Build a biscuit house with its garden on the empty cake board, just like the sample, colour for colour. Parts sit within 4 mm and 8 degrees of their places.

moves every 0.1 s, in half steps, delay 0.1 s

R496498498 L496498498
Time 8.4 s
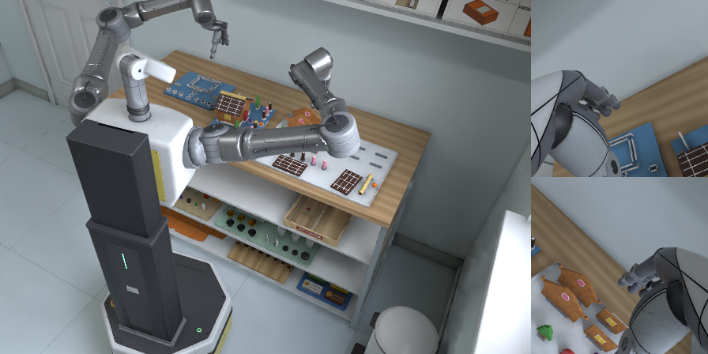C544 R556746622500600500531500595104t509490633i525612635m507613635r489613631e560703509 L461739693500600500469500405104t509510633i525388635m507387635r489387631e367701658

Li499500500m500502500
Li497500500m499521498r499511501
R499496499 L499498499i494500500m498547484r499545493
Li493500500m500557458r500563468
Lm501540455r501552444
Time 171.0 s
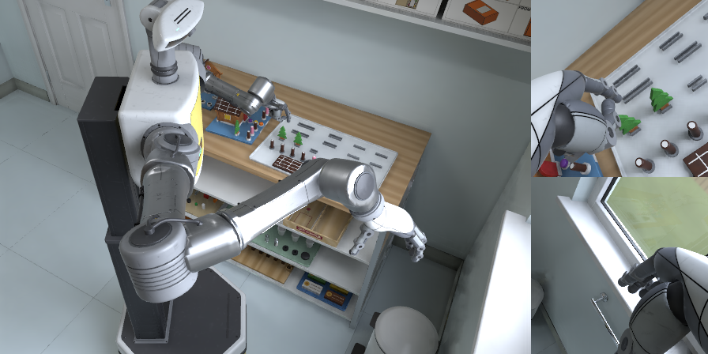C544 R569693404500600500600500503104t509490633i525612635m507613635r489613631e465650361 L522786623497600493443492418000t527414602i531381631m505456570r490459564e431738648

L495542398504526496500e518550461
L495548404504526496500e514548459
L493554422504522496500e508540465
L495558445502516496500
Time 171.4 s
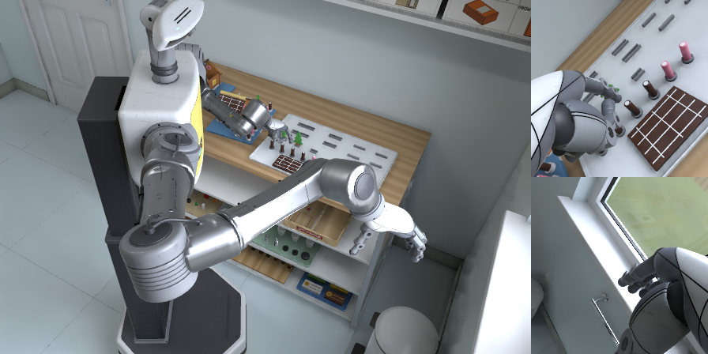C544 R569693403500600500600500503104t509490633i525612635m507613635r489613631e465649361 L521795601498600499427498431000t527414602i531381631m505456570r490459564e435749640

L495546469
L496528487499504499500
L497514497
hold
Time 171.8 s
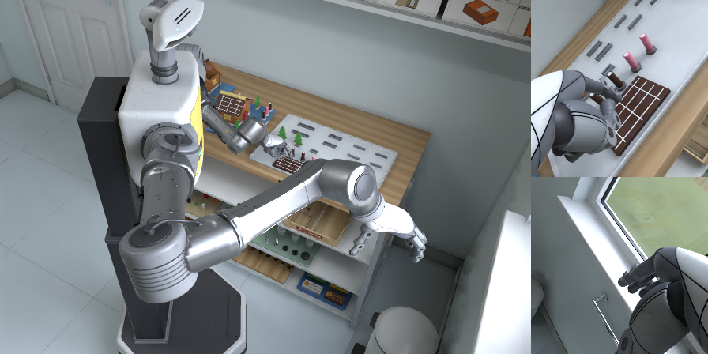C544 R569693403500600500600500503104t509490633i525612635m507613635r489613631e465650361 L521804592500600501422501437000t527414602i531381631m505456570r490459564e435754635

hold
hold
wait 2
L497500503
hold
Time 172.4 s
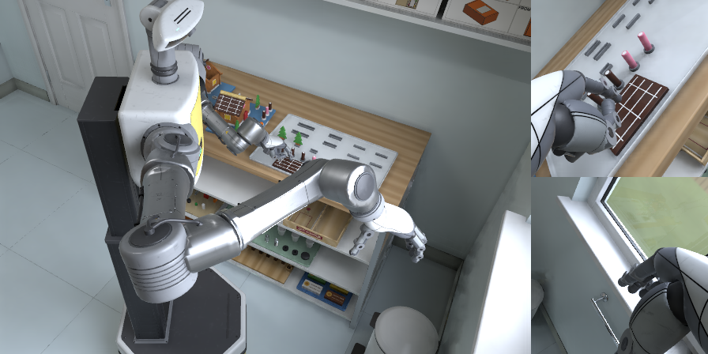C544 R569693403500600500600500503104t509490633i525612635m507613635r489613631e465650361 L521805592501600500422500437000t527414602i531381631m505456570r490459564e435754635

hold
hold
L500514503
L498526504499500501500
L497528503
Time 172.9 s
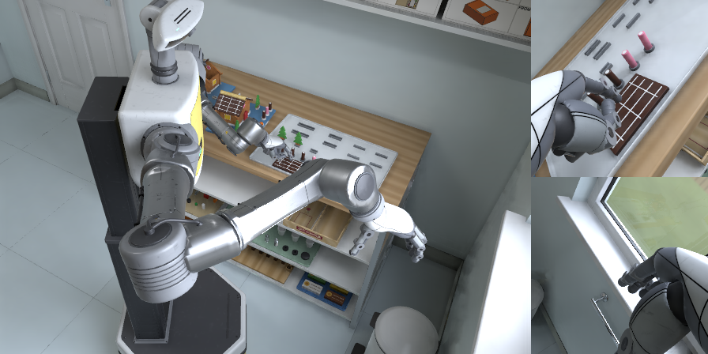C544 R569693403500600500600500503104t509490633i525612635m507613635r489613631e465650361 L521806592500600500422500437000t527414602i531381631m505456570r490459564e434754635

L499522501
L499516501e504502499
L499510501e506500500
Le504500499
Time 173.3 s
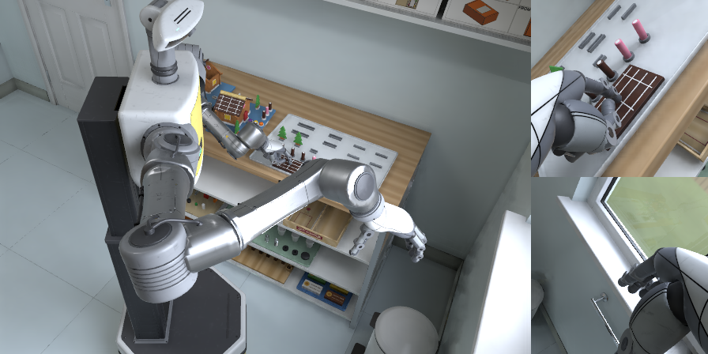C544 R569693403500600500600500503104t509490633i525612635m507613635r489613631e465650361 L521812593500600500422500437000t527414602i531381631m505456570r490459564e434754634

hold
hold
L510504493
L523504487i500502501
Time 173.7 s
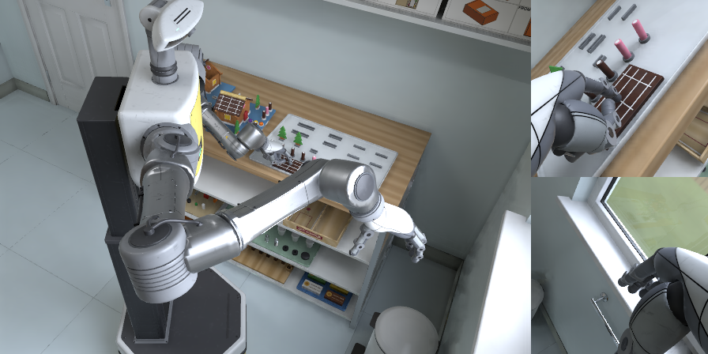C544 R569693403500600500600500503104t509490633i525612635m507613635r489613631e465650361 L521812592501600500422500437000t527414602i531380631m505456570r490459564e434754634

L530502483500500503500i500502501
L532502481
L530504483i501503501
L530504483i501503501e536512486
